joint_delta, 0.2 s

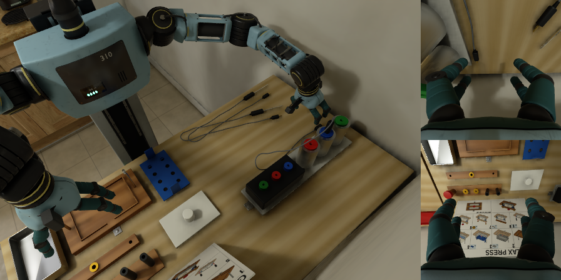R joints 129 27 -116 67 -56 98 125, 538 -184 316, 0 0 -100, 0 100 0, 112, tips 19 -66 131, 19 66 131, -19 66 131, -19 -66 131. L joints 53 67 -48 82 56 -98 7, 487 536 80, 0 34 -94, -100 0 0, 75, tips 18 46 131, 19 -46 131, -19 -46 131, -19 46 131. Torso joints 697. Base. Camera 834 -44 776, -53 27 -81, 56 82 -9

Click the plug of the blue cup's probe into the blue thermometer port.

L472497495464531558473501t500500500i500500500m500500500r500501500
